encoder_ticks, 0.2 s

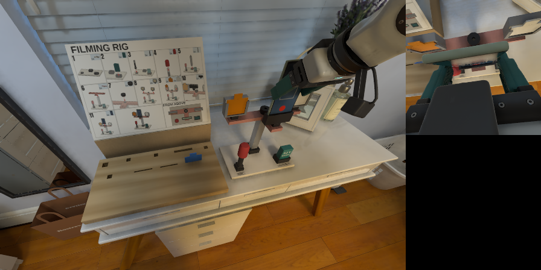R joints 59 101 -78 105 -96 67 -146, 880 11 1070, 58 18 -79, 30 -95 0, 70. Torso joints 330. Base. Head 4 44. Camera 524 200 1255, 71 5 -70, 7 -100 0
2714,3199,1163,3237,956,2807,383,70,330,0,0,2048,2091,2551

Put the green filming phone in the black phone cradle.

2714,3197,1161,3240,953,2805,385,58,330,0,0,2048,2092,2552
